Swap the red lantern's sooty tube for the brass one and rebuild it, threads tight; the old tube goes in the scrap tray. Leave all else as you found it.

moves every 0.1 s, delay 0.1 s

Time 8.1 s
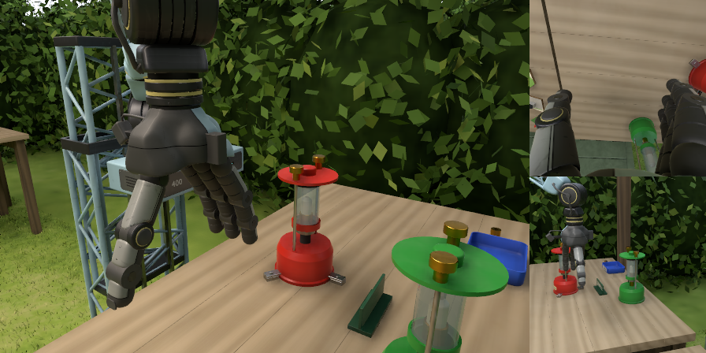C518 R474557350500600499556501583152t500408676i530590678m500590678r470590678e430435443

hold
R500498500
R500492500e500492500
R500484500e500483500
R500477500e500478501
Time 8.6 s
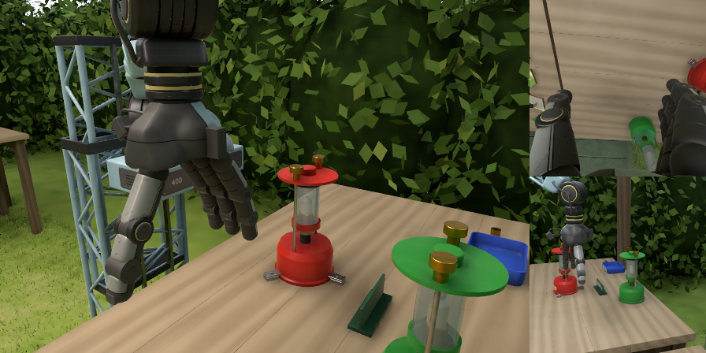C518 R474556350500600499556501583152t500408676i530590678m500590678r470590678e430433443

R500475501e500478502
R500476501e500479502
R500479500e500480500
R500480499e500480499
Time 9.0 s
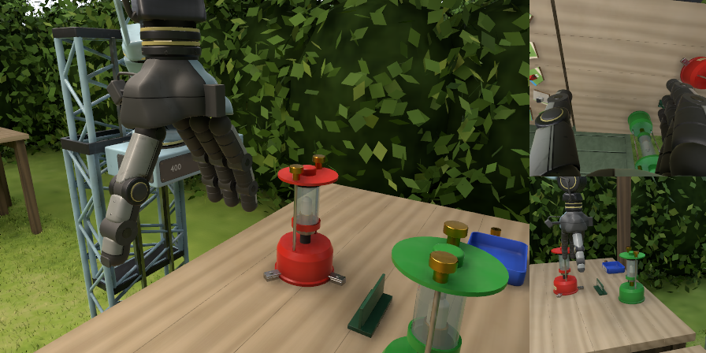C518 R474545350500600499556501583152t500408676i530590678m500590678r470590678e430424444

R500480500e500480499
R500480501e500480500
R500481500e500480500
R500485500e500481498
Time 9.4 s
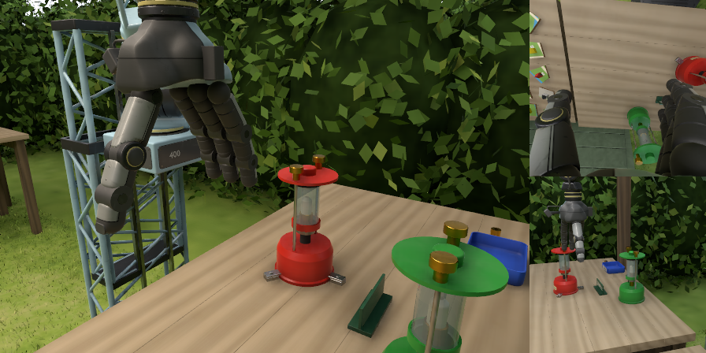C518 R474536350500600499556501583152t500408676i530590678m500590678r470590678e430415444

R500492500e500487497
hold
hold
hold
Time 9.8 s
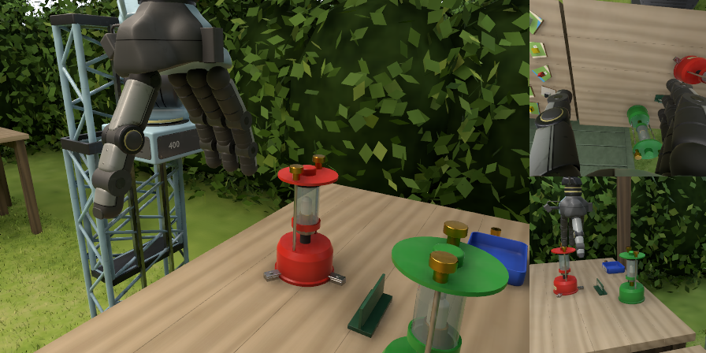C518 R474532350500600499556501583152t500408676i530590678m500590678r470590678e430409443

hold
hold
Ri500504499r500504499
Ri500514494r500514494
Ri500524486r500524486
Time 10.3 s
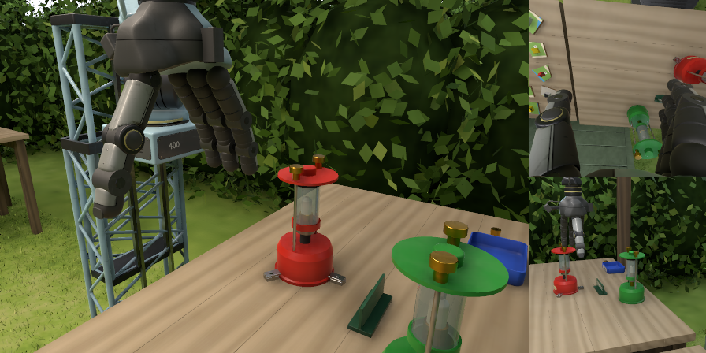C518 R474532350500600499556501583152t500408676i530593677m500590678r470593677e430410443

Ri500520488r500520488
Ri500516489r500516489
Ri500513490r500513490
hold
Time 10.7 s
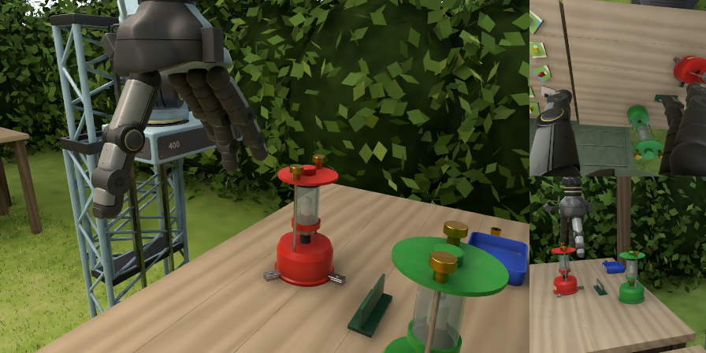C518 R474532350500600499556501583152t500407676i530617663m500590678r470617663e430410443

hold
R504494506500502500500t500501500i500502498r500502498
R509489513500504500500t500504500m500496500
R516487526500505500500t500507500m500493500
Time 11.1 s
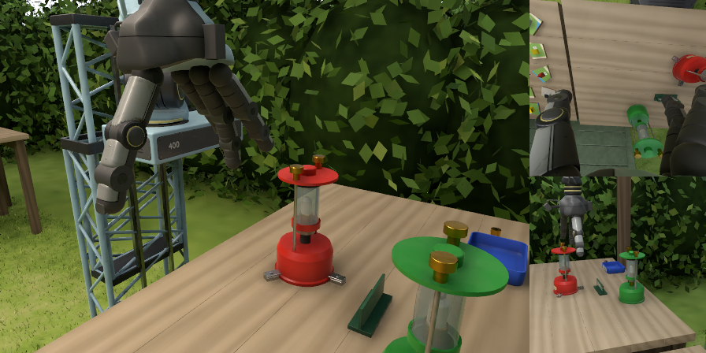C518 R475531351500600499557501582152t500408676i530624658m500590678r470624658e430409444

R523489536500506500500t500509500m500490500
R527492543500507500500t500510500m500490500
R530494547501507500500t500510499m500490499
R530496547501506500500t500508499m500490499
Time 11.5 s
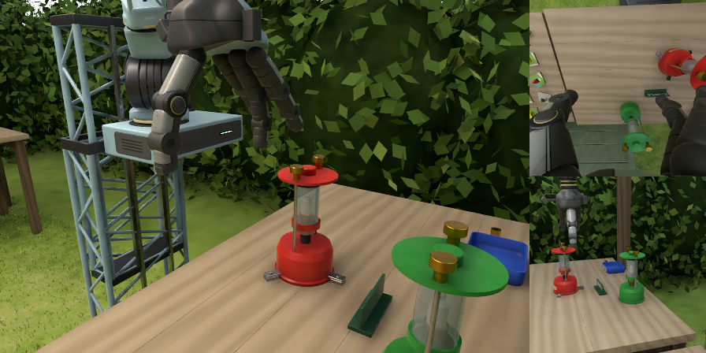C518 R486526368500600499565501576134t500419676i530624657m500577679r470624657e433404455

R530497547501506500500t500506500m500490500
R530498547501506500500t500506500m500490500
R530498547501507500500t500507500m500489500
R530499547501507500500t500508500m500489500
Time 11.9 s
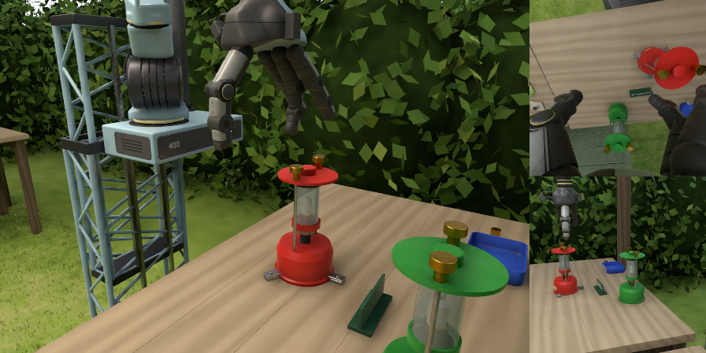C518 R499525389500600499572501569113t500427676i530625657m500564678r470625657e437399467

R529499546501506500500t500508500m500489500
R526500540501506500500t500508500m500489500
R522501533501506500500t500509500m500489500
R515500523501504500500t500509499m500489500
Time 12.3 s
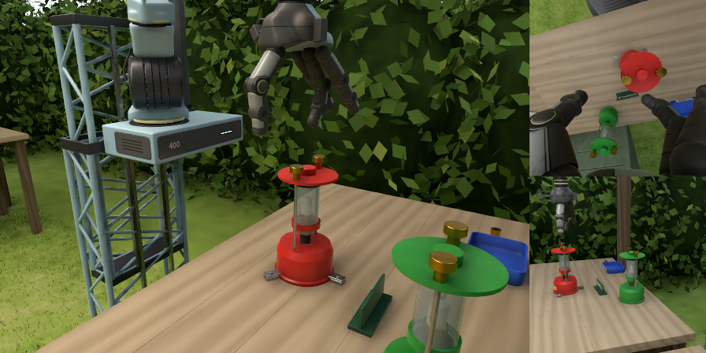C518 R511525407499600500579501561091t500436676i530625657m500551678r470625657e440397476

R508500514500503499500t500509499m500488500
R503500506500502499500t500509500m500488500
R501500502t500509500m500488500
R501500500501500500500t500510500m500490500
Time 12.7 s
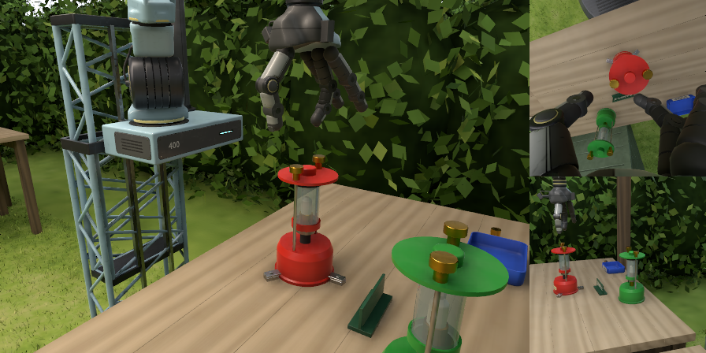C518 R514525413500600499581500558067t500446676i530625657m500537678r470625657e440396479

Rt500511500m500495500
Rt500512500m500497500
Rt500512500
Rt500512500
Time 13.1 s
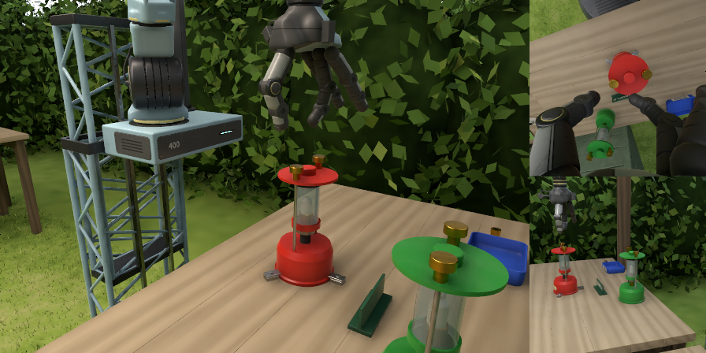C518 R515525413500600500581500558047t500459676i530625657m500529678r470625657e441396478

Rt500503500i500499501m500494499r500499501
Rt500510497i500495504m500480494r500495504
R500500500500502500500t500502500i500501500m500501500r500501500
R501500501500510500500t500503500i500501499m500502501r500501499
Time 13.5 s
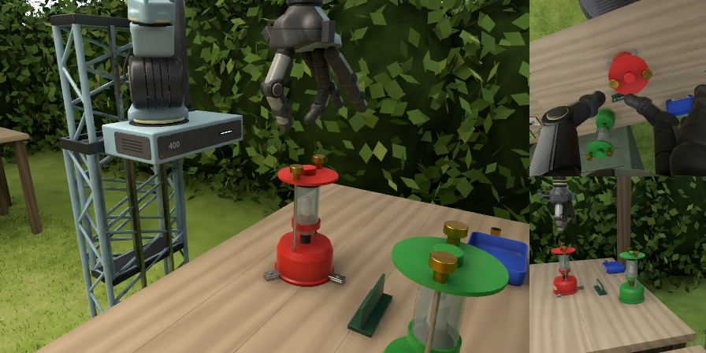C518 R515525413500600500582500558026t500468675i530622659m500518675r470622659e441396478

R502501503500519500500i500503498m500510503r500503498
R504502506500529500500m500505501
R506503509500535501500
R507504511500537501500
